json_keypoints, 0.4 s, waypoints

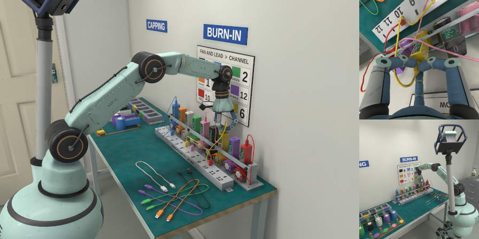R 613 -11 169, 0 -17 -99, 86 51 -9, 7, tips 0 -14 132, 6 3 125, -12 7 132. Base. Camera -126 -939 683, 45 81 -37, 87 -49 -1
{"arm": {"points": [613.3, 9.8, 286.9, 601.5, -17.5, 169.8, 624.3, -4.0, 167.4], "thumb": [0.0, -13.7, 132.1], "index": [5.8, 3.3, 125.3], "middle": [-11.6, 7.1, 132.4]}, "base": [0.0, 0.0, 0.000]}

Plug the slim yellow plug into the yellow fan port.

{"arm": {"points": [614.5, 12.0, 279.6, 603.8, -12.2, 162.2, 621.8, -2.8, 160.4], "thumb": [0.0, 0.3, 123.0], "index": [-1.2, -0.2, 119.2], "middle": [5.7, -7.5, 116.5]}, "base": [-0.1, 0.7, 0.000]}
